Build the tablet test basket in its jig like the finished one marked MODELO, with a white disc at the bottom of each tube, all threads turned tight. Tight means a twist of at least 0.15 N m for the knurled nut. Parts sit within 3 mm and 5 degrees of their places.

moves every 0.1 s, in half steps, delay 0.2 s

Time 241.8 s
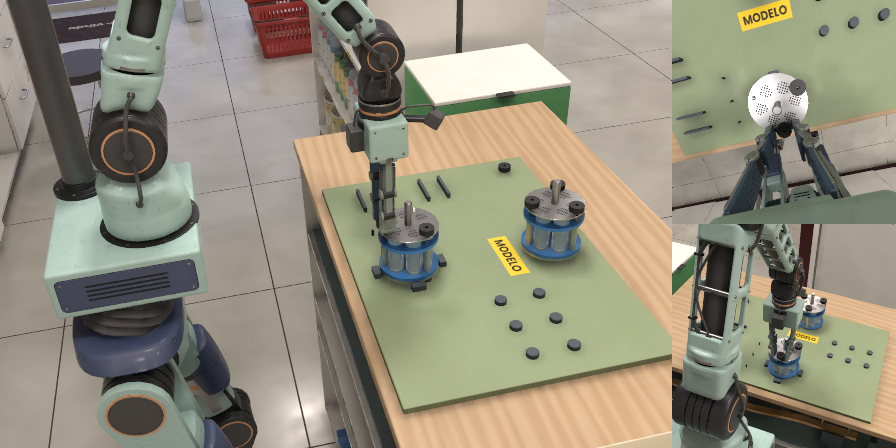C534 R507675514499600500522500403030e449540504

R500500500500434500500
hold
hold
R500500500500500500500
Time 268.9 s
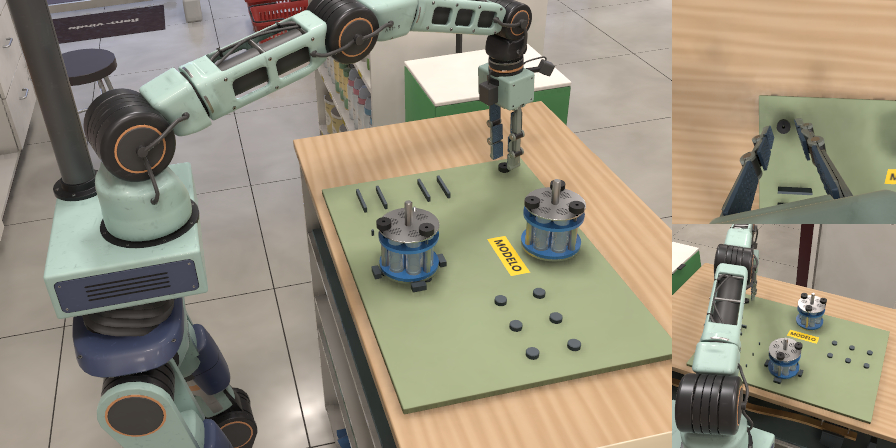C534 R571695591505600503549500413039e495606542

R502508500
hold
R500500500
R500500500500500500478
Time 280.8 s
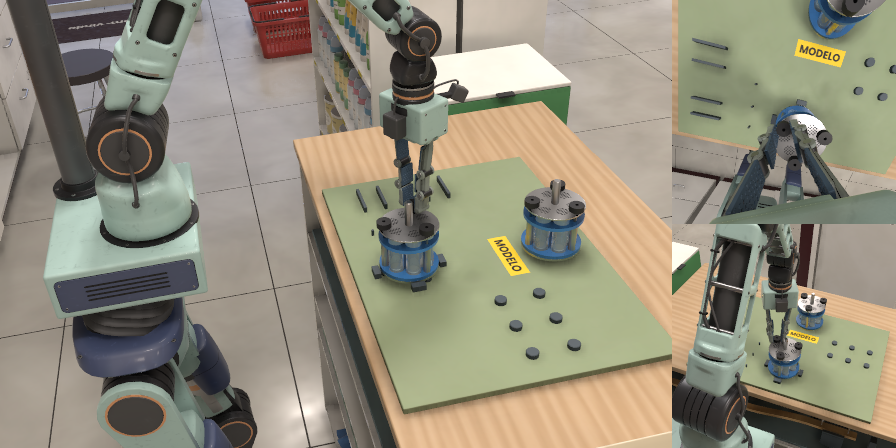C534 R520675525499600500557501418023e459545505

R500500498500398500500
R500500500500390500500
R500500500500390500500
R500500500498388500500
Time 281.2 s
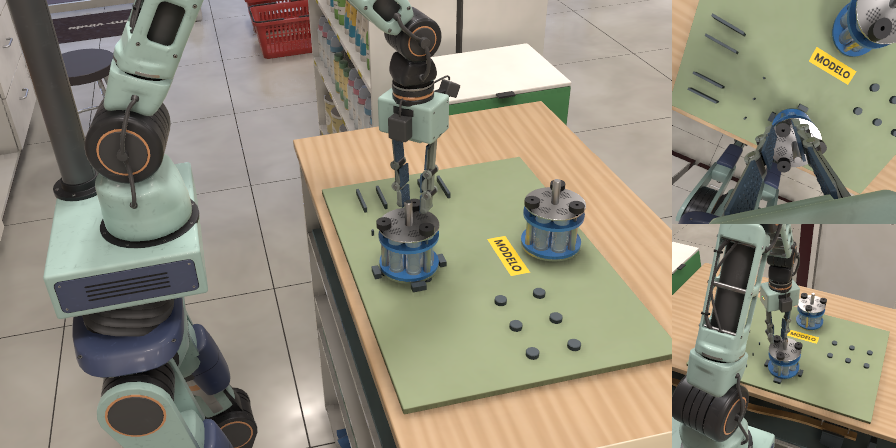C534 R520675525500600500587500451030e460545503

R500500500500390500500
R500500500500400500500e510506468
R500500498500438500500
R500500500500476500500
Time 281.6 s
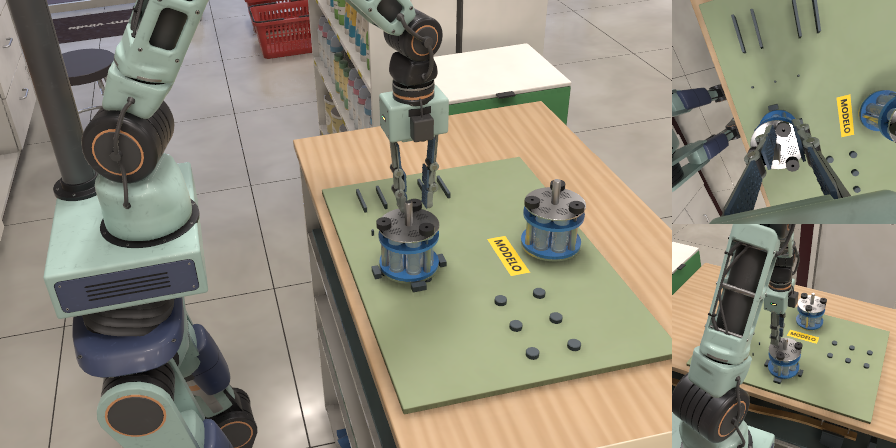C534 R520675525500600500595500532030e461545498

hold
hold
R500500500500502500485
R500500502500510500500
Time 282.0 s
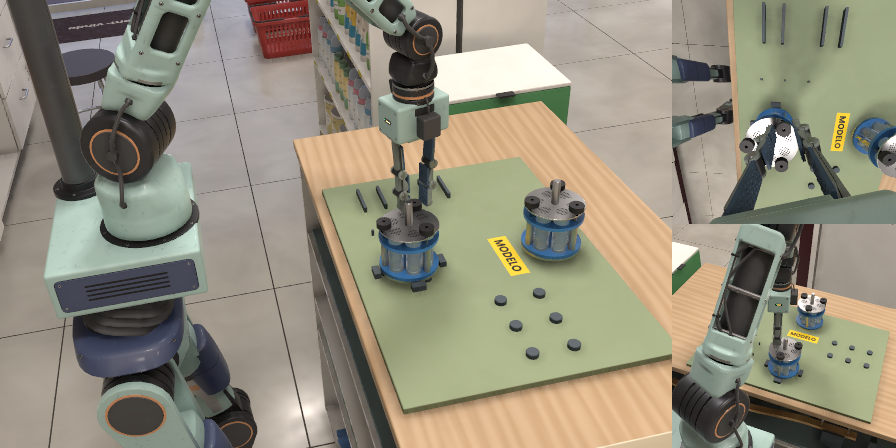C534 R520675525500600500587500549030e462546495

R500500502500548500500
R500500502500588500500
R500500502500608500500
R500500502500610500500
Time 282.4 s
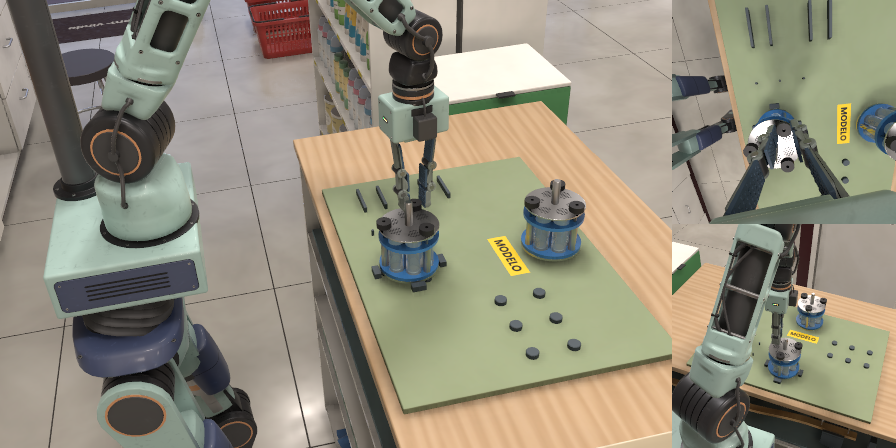C534 R520675525500600500597500526024e462546496

R500500502500610500500
R500500502500608500500
R500500502500608500500
R500500502500594500510
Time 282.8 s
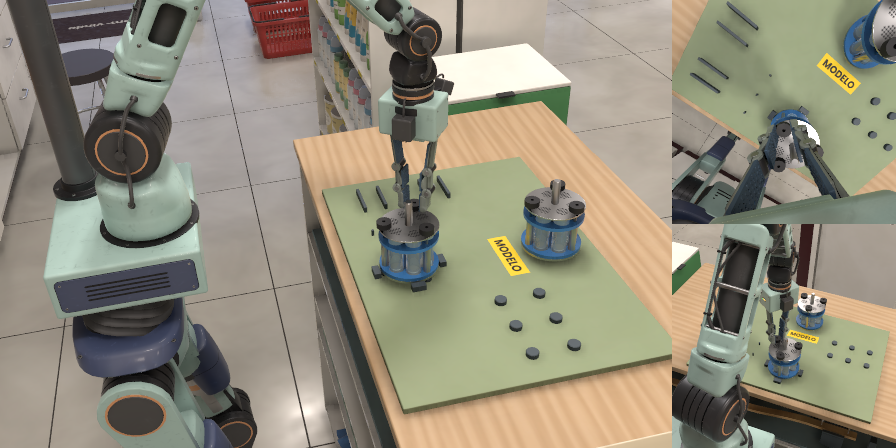C534 R520675525499600500585500447023e460545502

R500500502500520500506
R502500502500436500500
R500500498500396500500
R500500498500390500500
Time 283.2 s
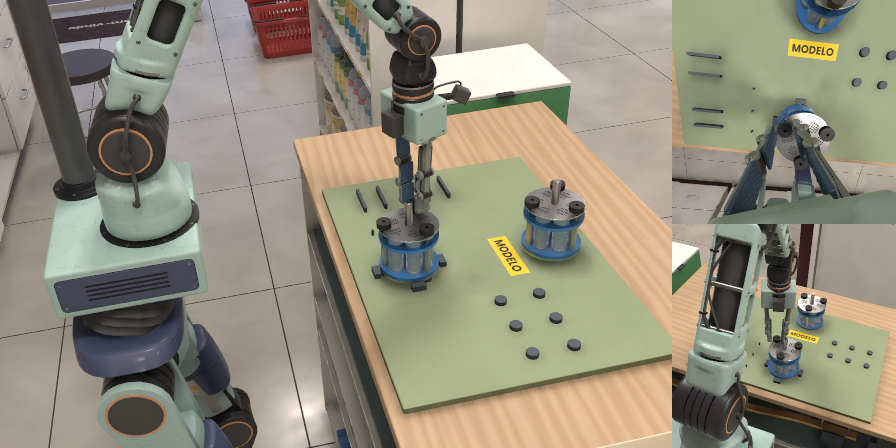C534 R520675526499600500561500421029e459545505

R500500498500388500500
R500500500500388500500
R500500500500388502500
R500500500500400502485
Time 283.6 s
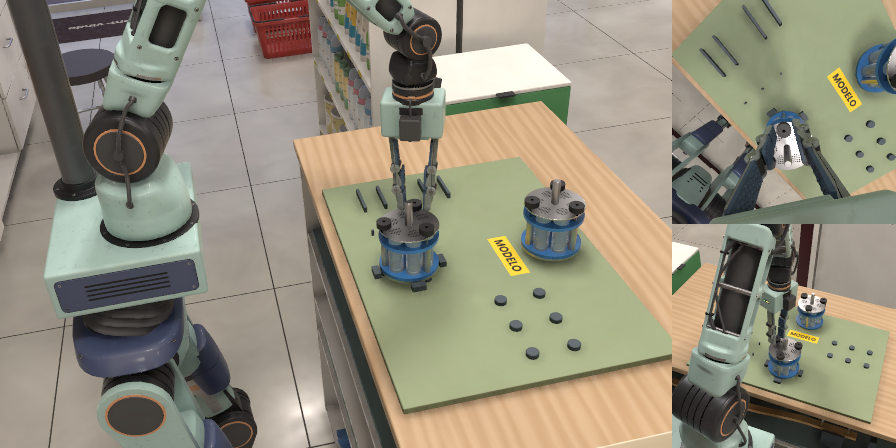C534 R520675525500600500600500491029e461545500

R500500500500438500500
R500500500500488500500
R500500502500544500500
R500500502500588500500
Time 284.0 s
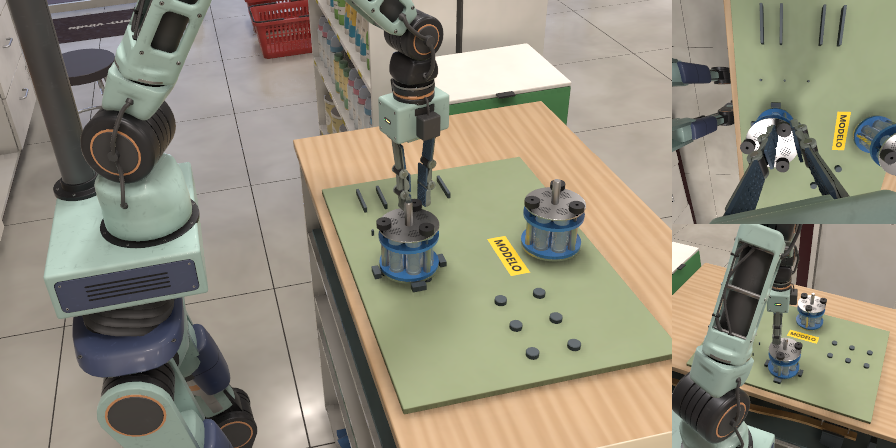C534 R520675525499600500588501548024e462546496

R500500502500606498500
R500500502500610498500
R500500502500612500500
R500500500500610500500
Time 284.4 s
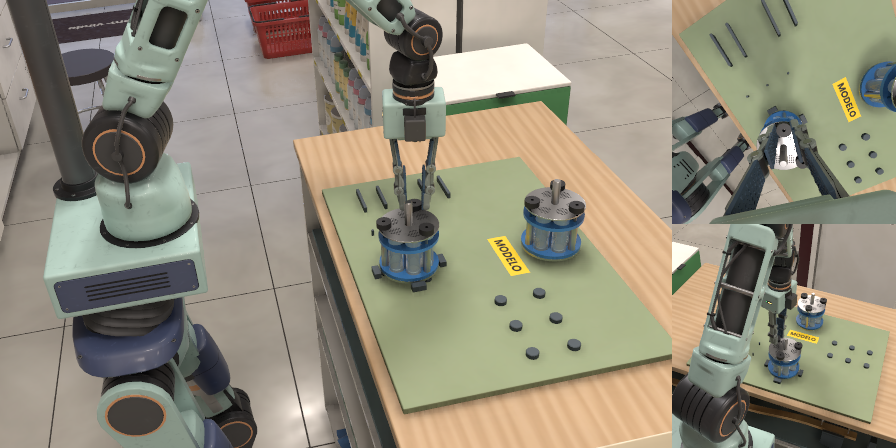C534 R520675525499600500599501486023e461545499

R500500502500610498500
R500500502500596498510
R502500500500516500506
R502500500500434500500
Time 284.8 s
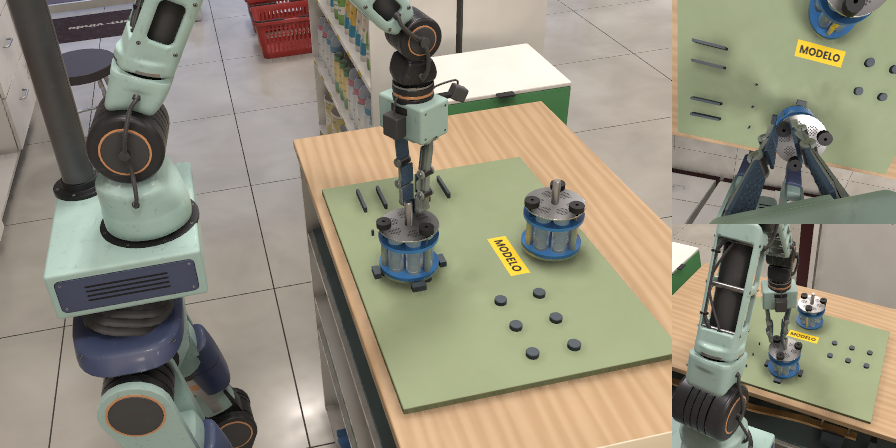C534 R520675525499600500557500418023e460545505

R500500498500396500500
R498500500500390500500
R500500500500390500500
R500500500500390500500
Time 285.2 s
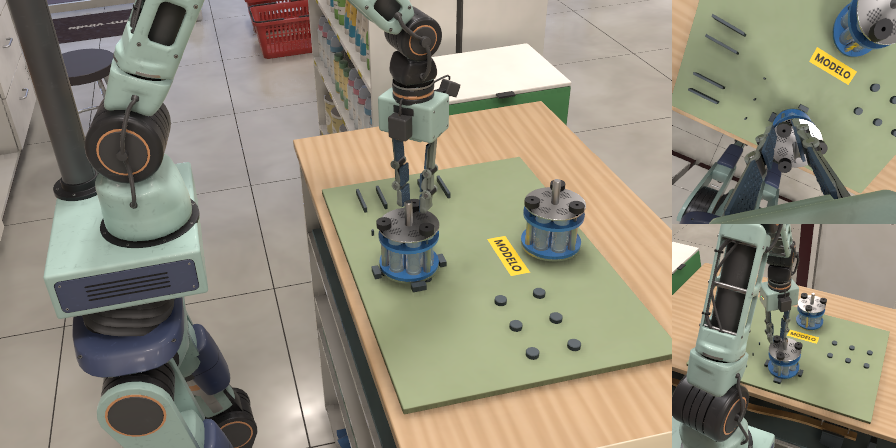C534 R520675525500600500587500451030e460545503

R500500500500390500500
R500500500500398500485
R500500500500438500500
R500500500500486500500
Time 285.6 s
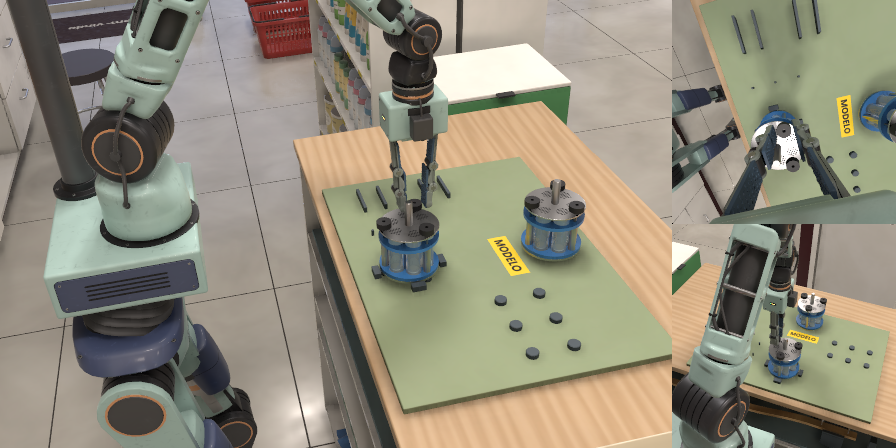C534 R520675526500600500597500523030e461545498

R500500500500544500500
R500500500500588500500
R500500500500606500500
R500500500500608500500
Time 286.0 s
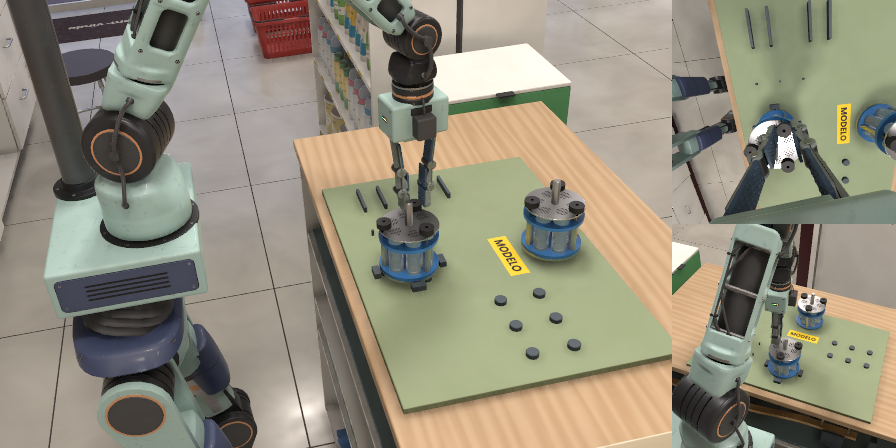C534 R520675526500600500594500535024e462546497

R500500500500610500500
R500500500500610500500
R500502500500612500500
R500502500500594500510
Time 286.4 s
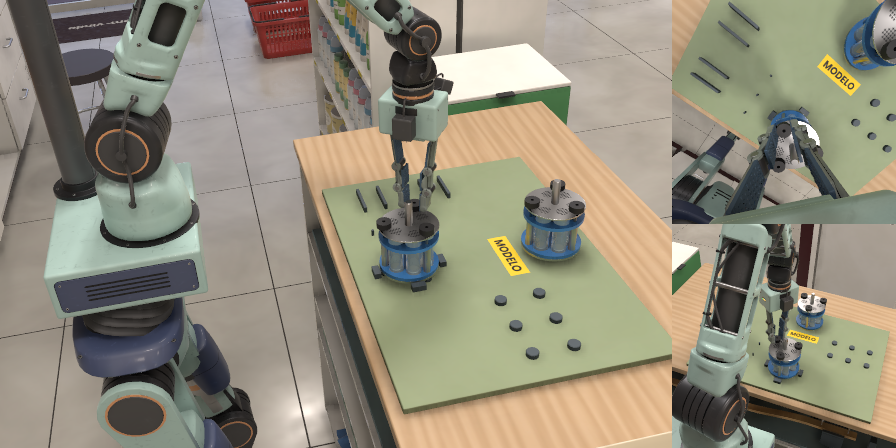C534 R520675525500600500585500447024e460545502

R500502500500518500506
R500500500500436500500
R500500498500396500500
R500500500500390500500
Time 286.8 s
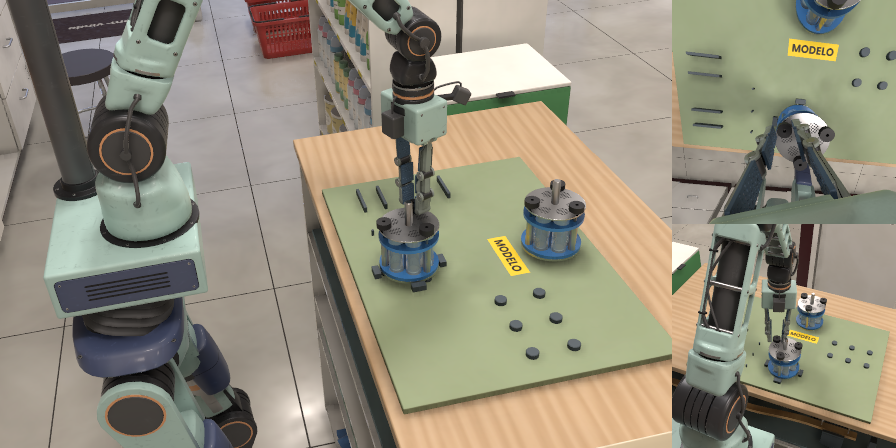C534 R520675526500600500561500421030e459545506

R500500500500390500500
R500498500500390500500
R500500500500390500500
R500500500500398500485
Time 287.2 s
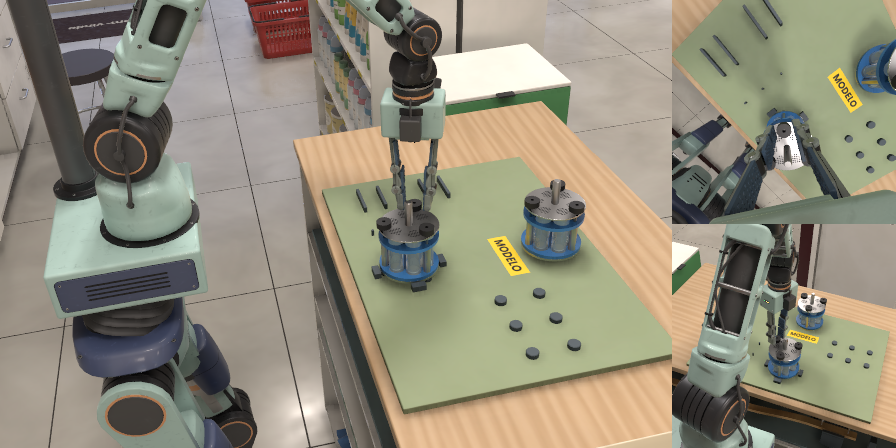C534 R520675525500600500600500491030e461545501

R500500500500438500500
R500500500500488500500
R500500500500544500500
R500500500500588500500
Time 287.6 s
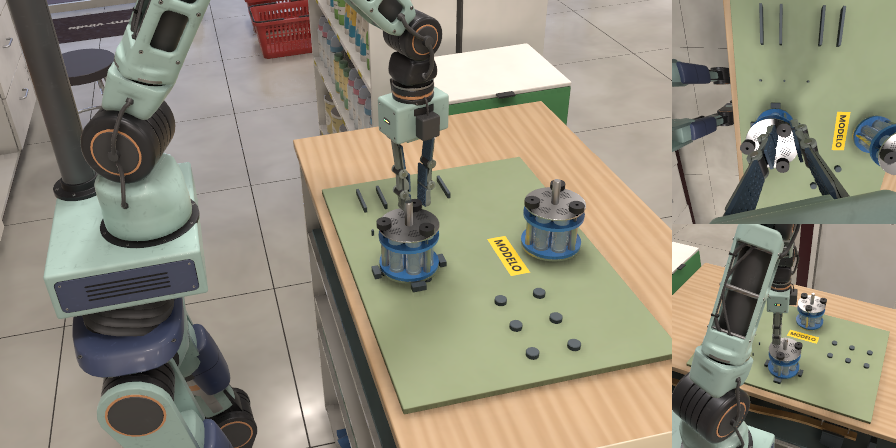C534 R520675525500600500588500548024e462546496

R500500500500606500500
R500500500500610500500
R500500500500610500500
R500500500500610500500
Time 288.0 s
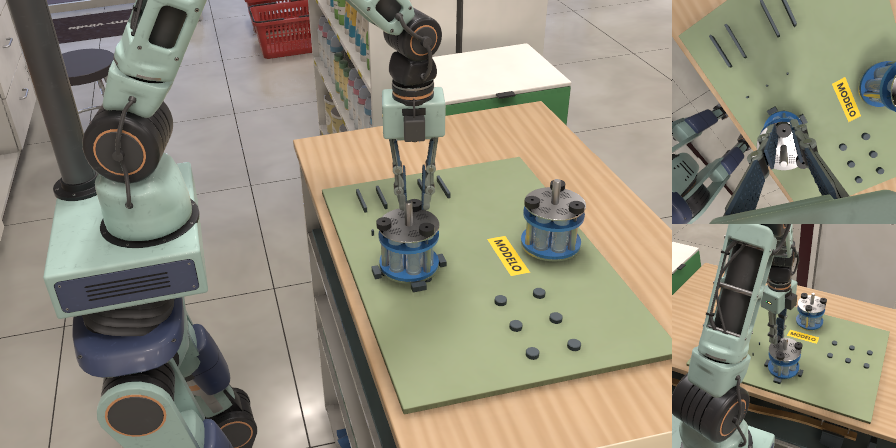C534 R520675525500600500599500486024e461545500

R500500500500608500500
R500500500500596500510
R500500500500518500506
R500500500500434500500
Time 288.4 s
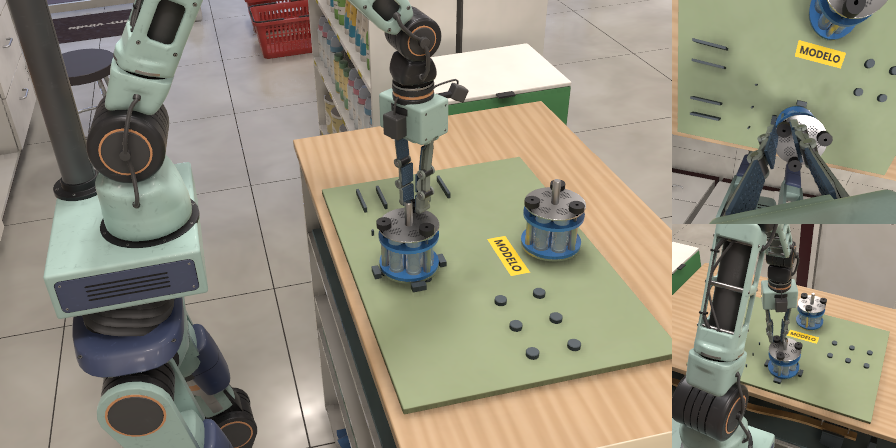C534 R520675525500600500557500418024e459545505

R500502498500396500500
R500500500500390500500
R500500502500390500500
R500500500500390500500
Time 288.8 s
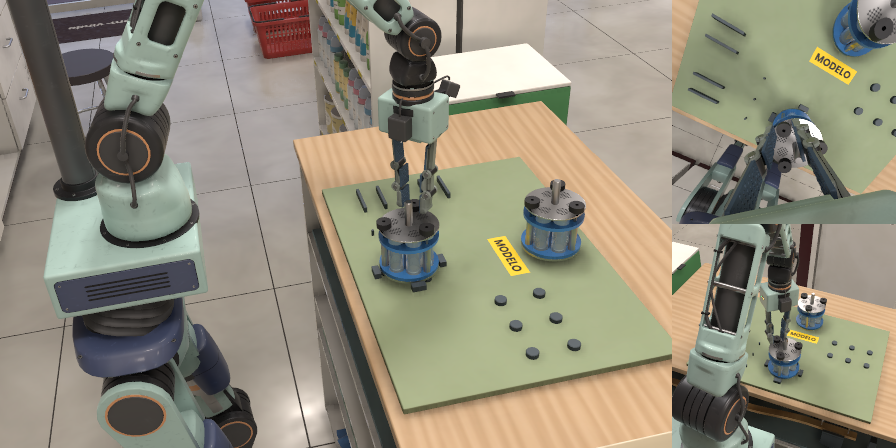C534 R520675525500600500588500452030e460545503

R500500500500390500500
R500500500500396500500
R500500500500438500500
R500500500500478500500
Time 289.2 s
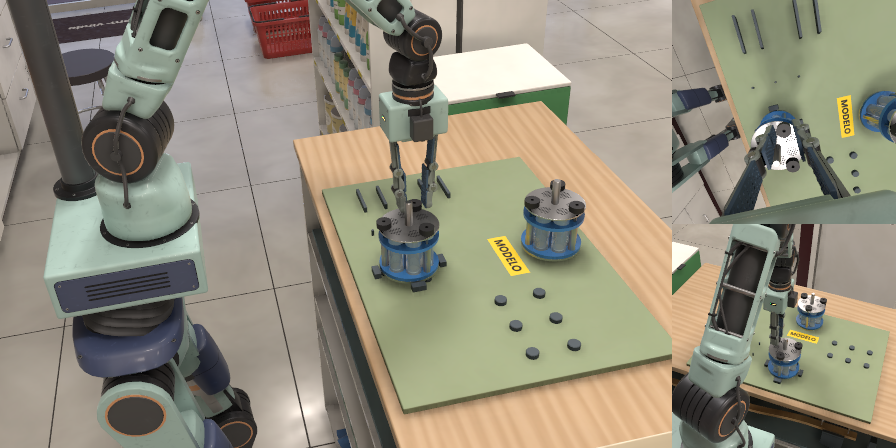C534 R520675526500600500595500531030e461545498

R500500500500496500500
hold
hold
R500500500500502500485
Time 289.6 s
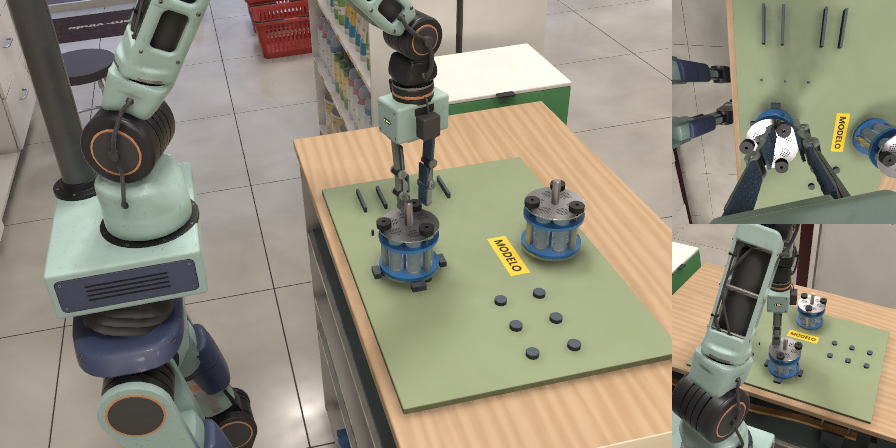C534 R520675526500600500587500549030e462546496

R500500500500510500500
R500500500500548500500
R500500500500588500500
R502500500500606500500
R500500500500610500500
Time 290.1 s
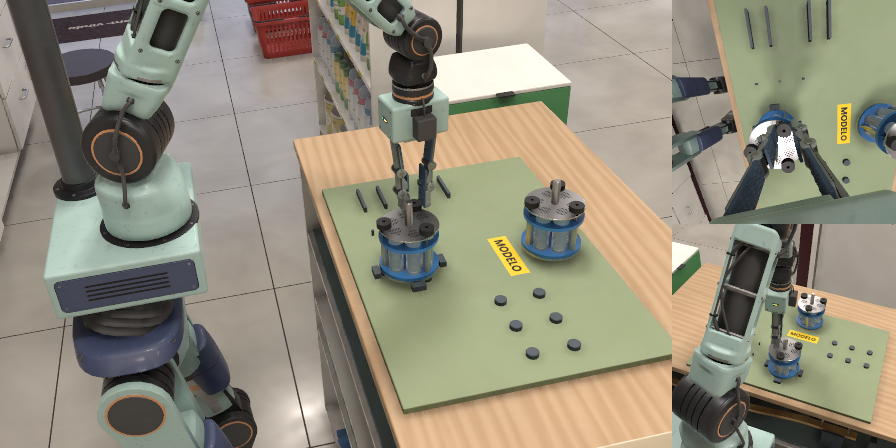C534 R520675525500600500596500526024e462546498

R500500500500608500500
R500500500500610500500
R500500500500610500500
R500500500500594500510
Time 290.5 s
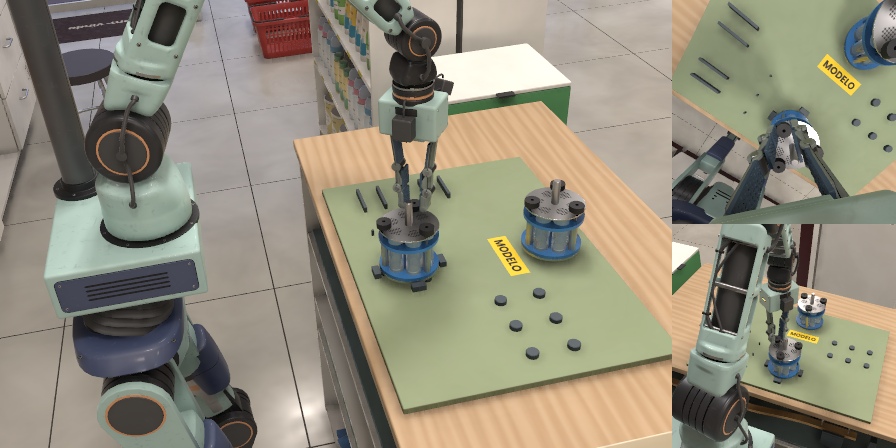C534 R520675525500600500585500447024e460545503

R500500500500518500506
R500500500500436500500
R500500498500396500500
R500500500500390500500
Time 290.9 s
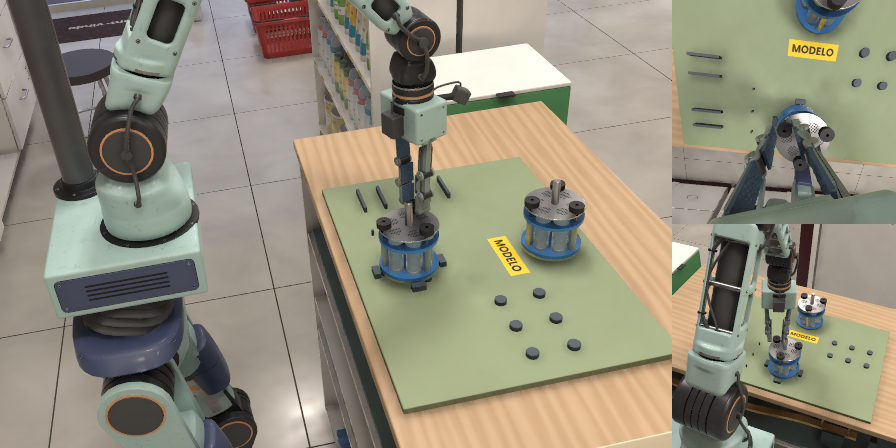C534 R520675526500600500561500421030e459545506

R500500500500388500500
R500500500500388500500
R500500500500390500500e510506468
R500500500500398500485
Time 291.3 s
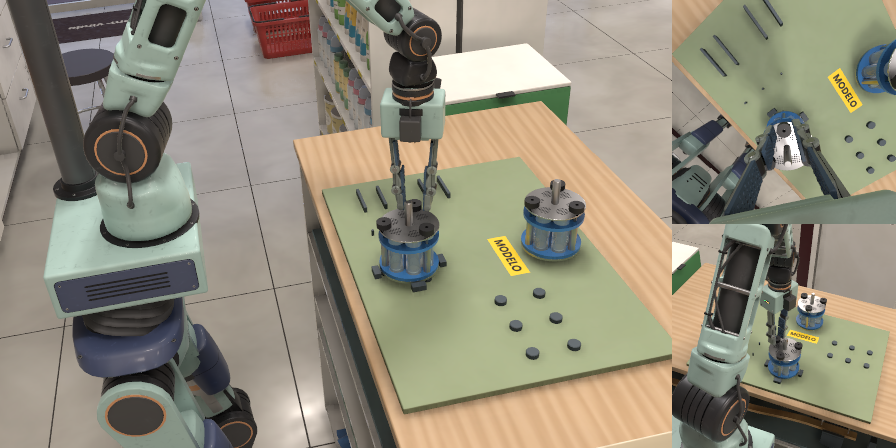C534 R520675525500600500600500492030e460545501

R502500500500438500500
R500500500500488500500
R500500502500544500500
R500500502500588500500
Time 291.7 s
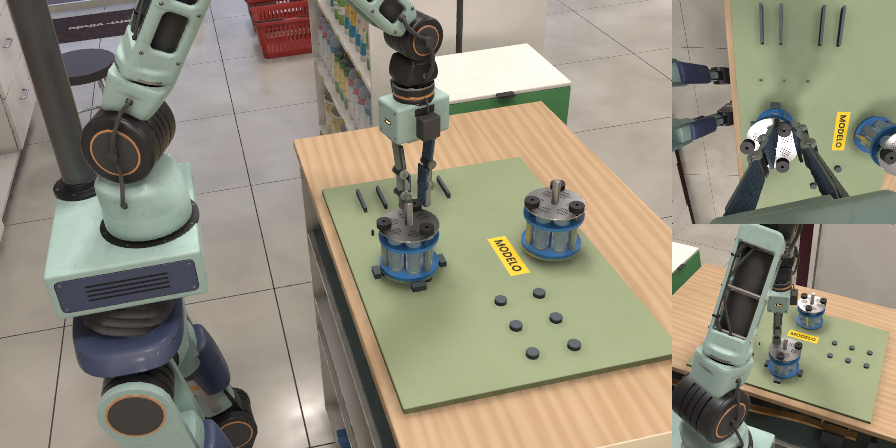C534 R520675525499600500588500547024e462546496

R500500502500608500500
R500500502500610500500
R500500502500610500500
R500500502500608500500
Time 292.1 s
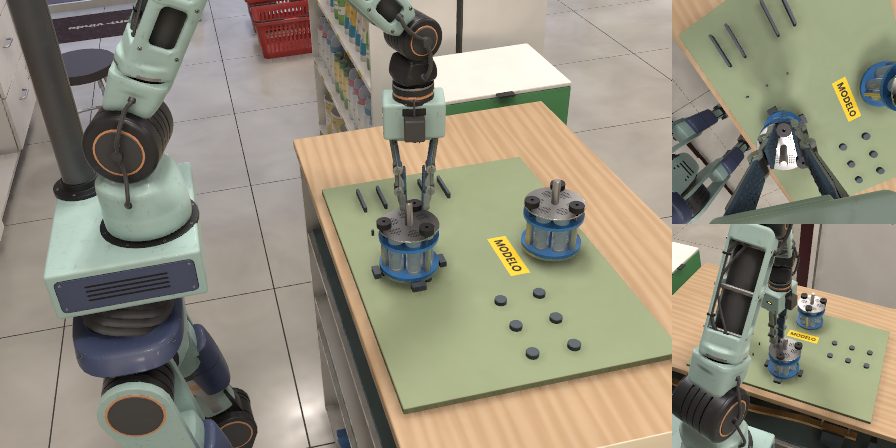C534 R520675525500600500599500485023e461545499

R500500502500608500500
R502500502500594500510
R502500502500518500506
R500500500500436500500
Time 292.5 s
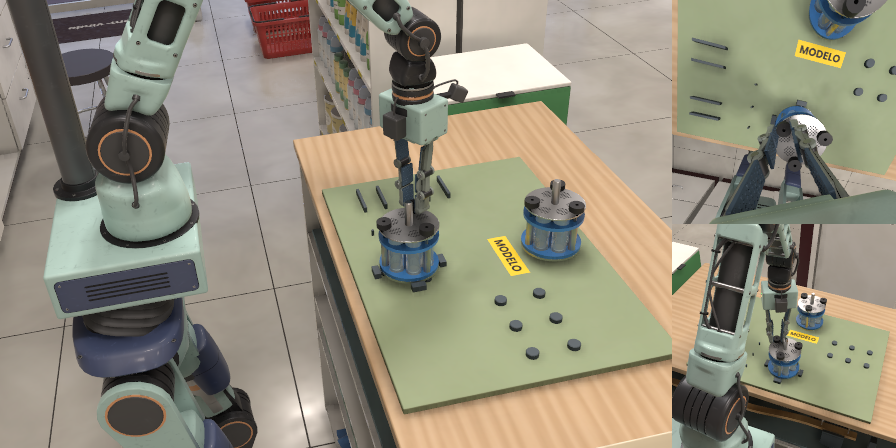C534 R520675525500600500565500424023e460545505

R500500498500396500500
R500500498500388500500
R500500500500388500500
R500500500500392500500
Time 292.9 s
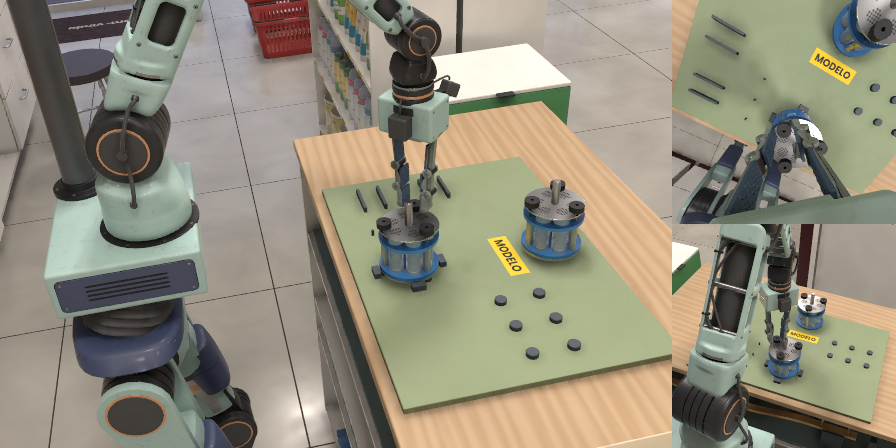C534 R520675525500600500582500442029e460545503

R500500500500392500500
R500500500500398500485
R500500498500436500500
R500500498500488500500
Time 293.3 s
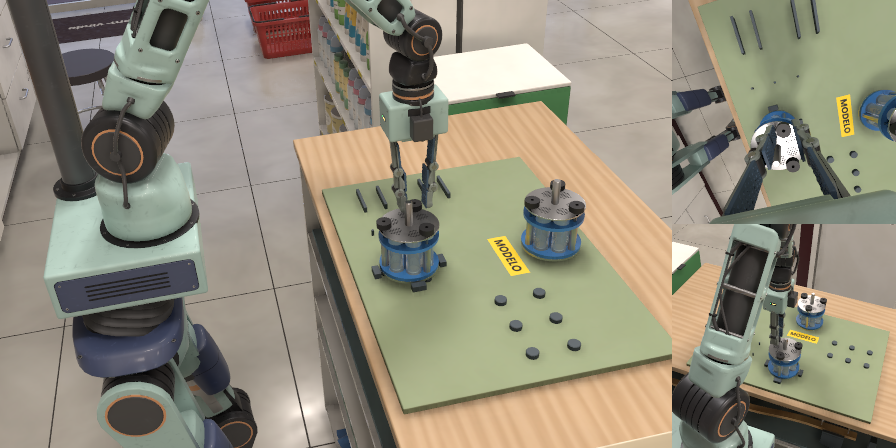C534 R521675526500600500595500532029e461546498

R500500502500544500500
R500500502500588500500
R500502502500608500500
R500502502500610500500
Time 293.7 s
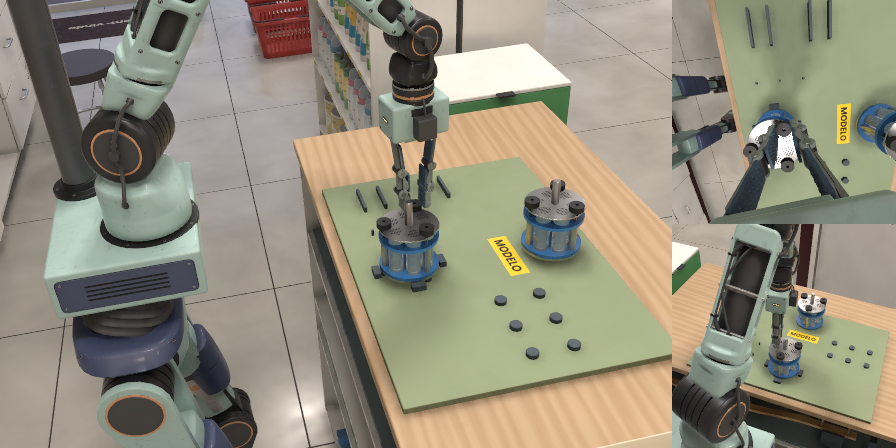C534 R520675525500600500596500527022e462546497

R500502502500612500490
R500502502500612500500
R502502502500610500500
R502502502500594500510
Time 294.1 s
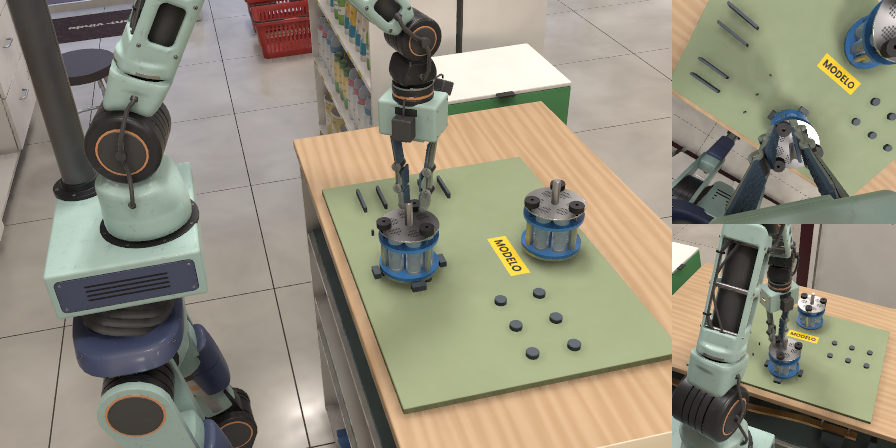C534 R520675525500600500585500447022e460545502

R502502502500518500508
R502500502500436500500
R500500498500396500500
R500500498500390500500
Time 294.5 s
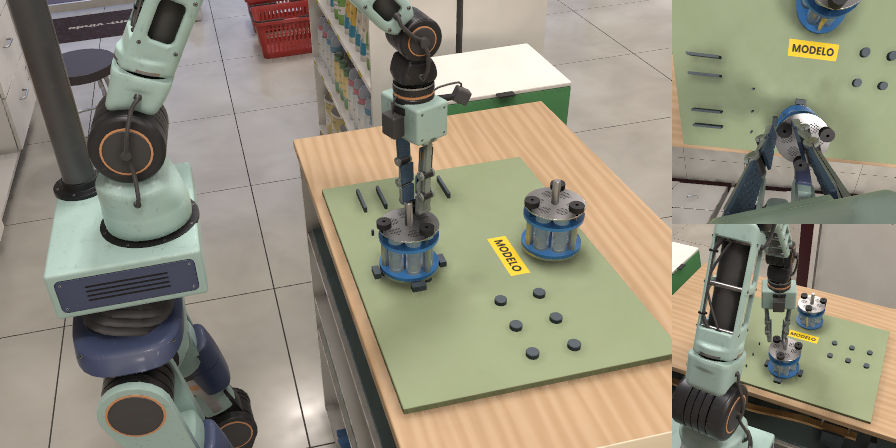C534 R521675526499600500561500421030e460545506

R500500500500390500500
R500500500500392500500
R500500500500392500500
R500500500500398500485
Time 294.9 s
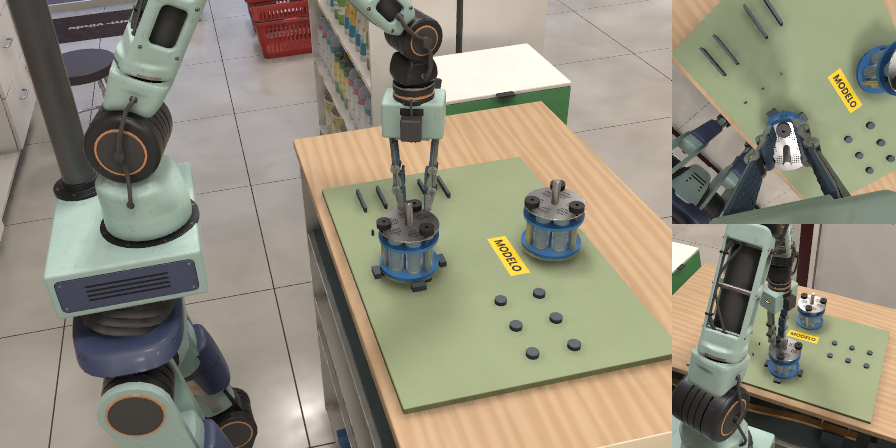C534 R521675525500600500600500491030e461545501

R500500500500436500500
R498500498500486500500
R500500500500544500500
R500500500500588500500
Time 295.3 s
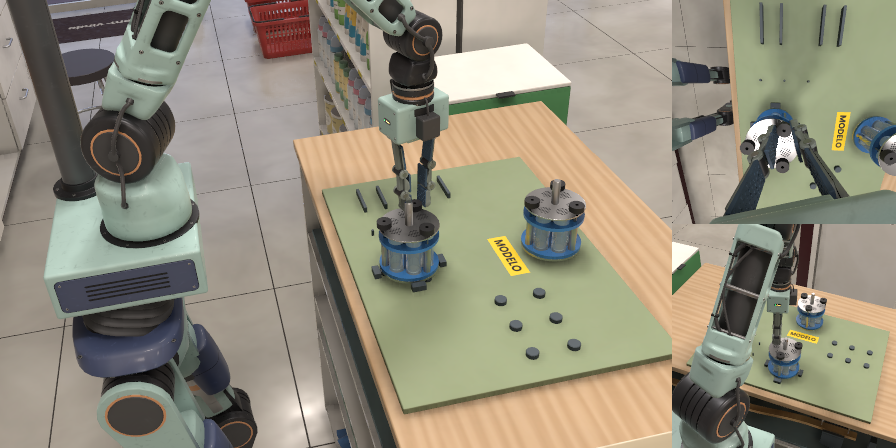C534 R520675525500600500588500548023e462546496

R500500500500608500500
R500500500500610500490
R500500500500610500500
R500500500500612500500
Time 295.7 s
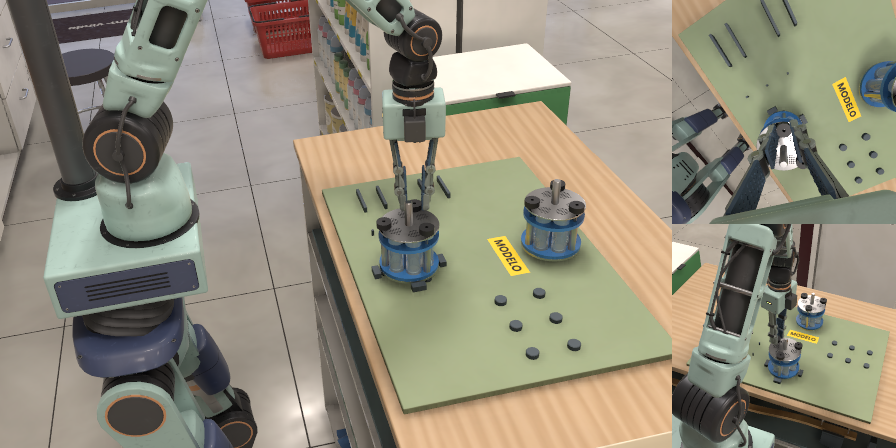C534 R520675525499600500599501486022e461545500

R500500500500610500500
R500500500500596500510
R500500500500516500508
R500500500500434500500
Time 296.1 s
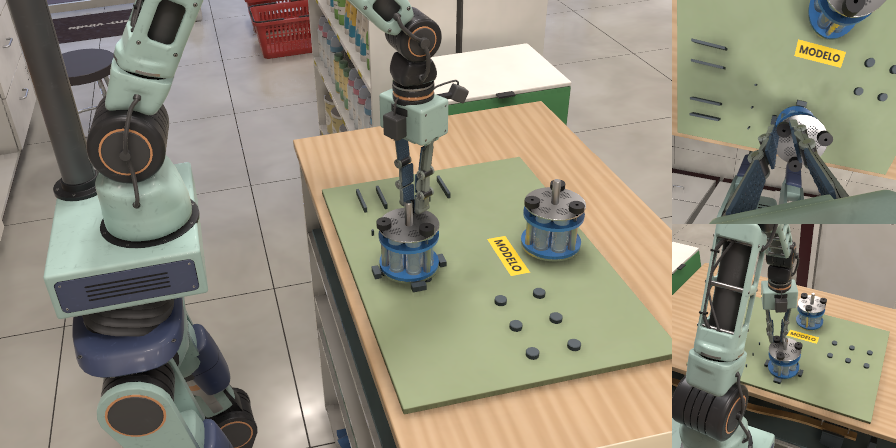C534 R520675525499600500557500418022e460545505

R500500500500396500500
R500500500500390500500
R500500500500388500500
R500500500500390500500
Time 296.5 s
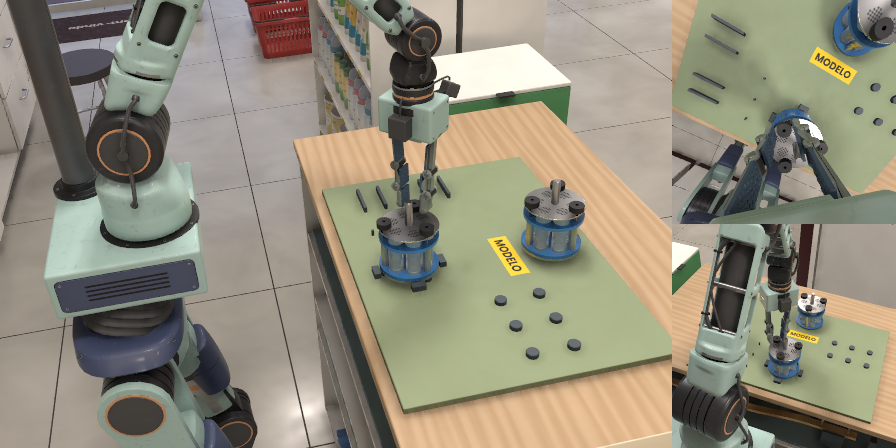C534 R520675525500600500588500452030e460545504

R500500500500390500500
R500500500500398500500
R500500500500436500500
hold
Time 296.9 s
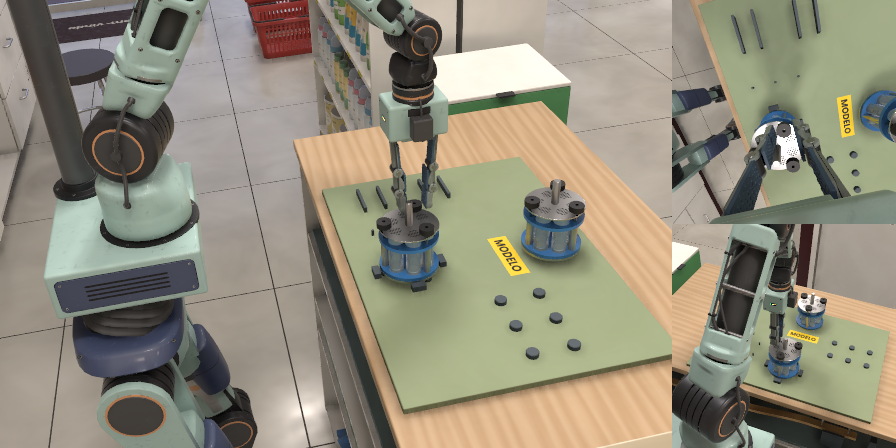C534 R520675525500600500595500531030e461546498

R500500500
R500500500500500500500
hold
R500500500500500500485
R500500500500502500500
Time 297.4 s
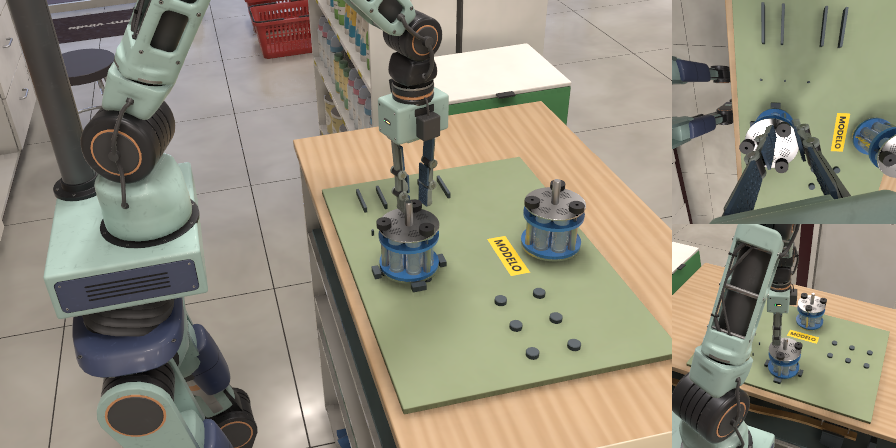C534 R520675525500600500587500549030e462546497

R500500500500510500500
R502500500500548500500
R502500500500588500500
R500500500500606500500
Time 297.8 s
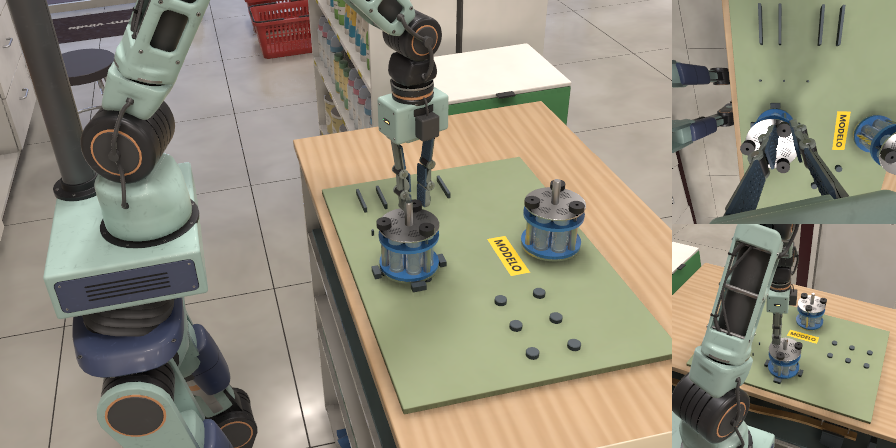C534 R520675525500600500591500542022e462546497

R500500500500608500490
R500500500500610500500
R500500500500610500500
R500500500500610500500
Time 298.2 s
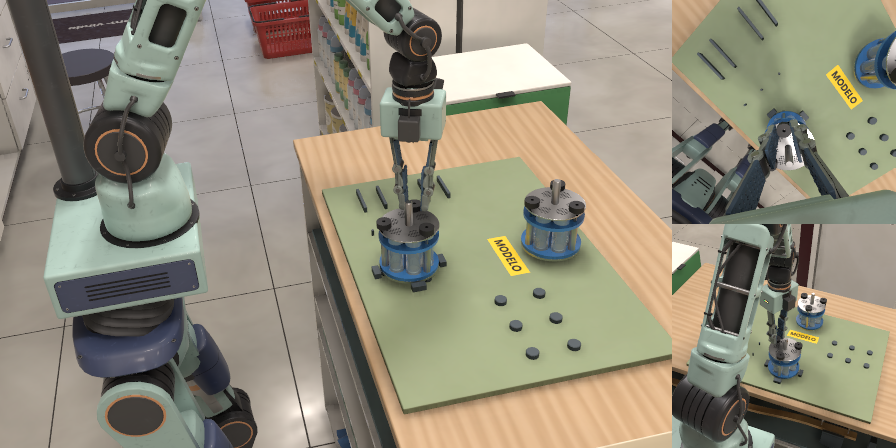C534 R520675525500600500594500466022e461545501

R500500500500596500510
R500500500500520500508
R500500500500436500500
R500500498500396500500
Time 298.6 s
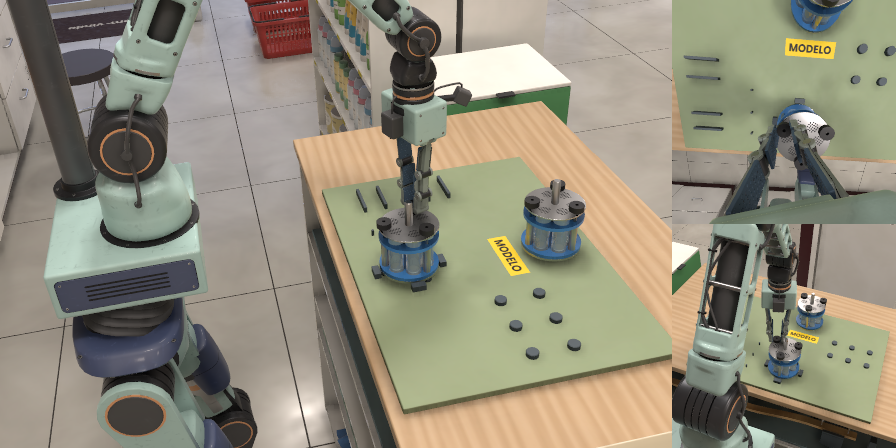C534 R520675525500600500550500413025e459545506

R500500500500390500500
R500500500500390500500
R500500500500390500500
R500500500500390500500
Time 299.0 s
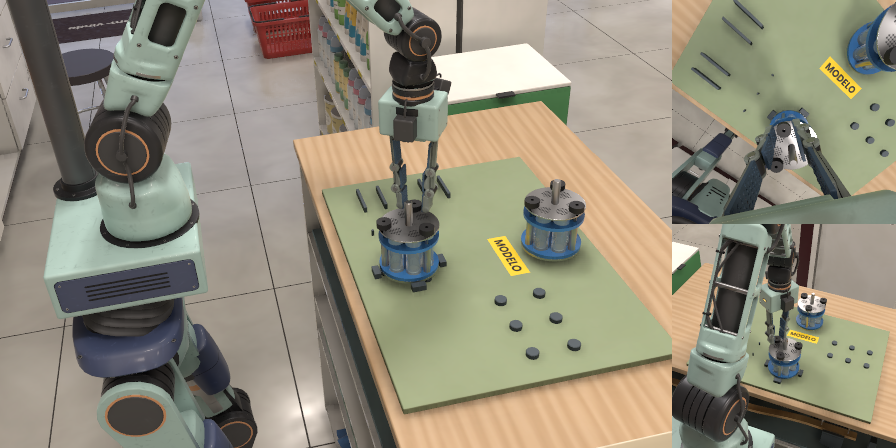C534 R520675525500600500592500461030e460545502

R500500500500400500485
R500500500500436500500
R500500500500484500500
R500500500500544500500
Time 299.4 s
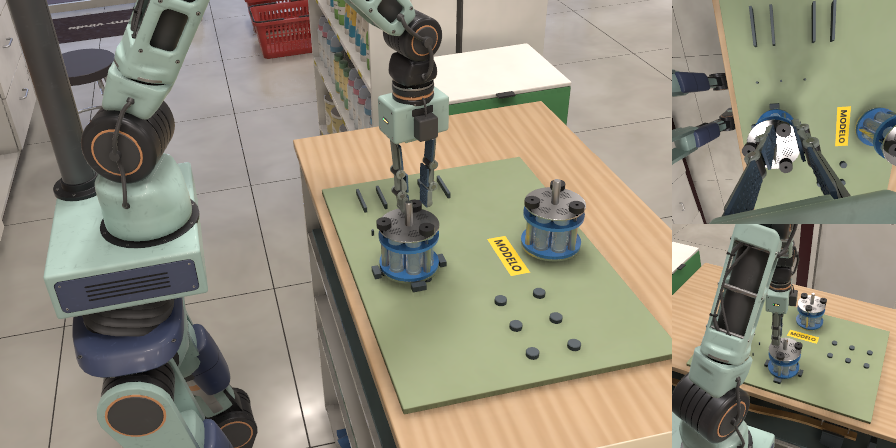C534 R520675525500600500589500545026e462546497

R500500500500588500500
R500500500500608500500
R500502500500612500490
R500502500500610500500
